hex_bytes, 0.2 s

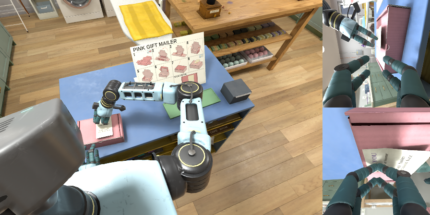R -289 739 422, -48 87 -12, 24 0 -97, 0, tips 18 -2 129, 19 7 129, -19 6 130, -19 -4 130. L -287 721 261, -23 21 95, 5 98 -20, 28, tips 18 22 131, 19 -22 131, -19 -22 132, -19 22 131. Base. Camera 1627, 2 83 56, 100 -2 0

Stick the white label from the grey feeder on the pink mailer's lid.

7987F974E81481A7F4FFF80176F8538008B28768008B087980074D874801801807800800800C09800800800800800800800800800800800800800800800
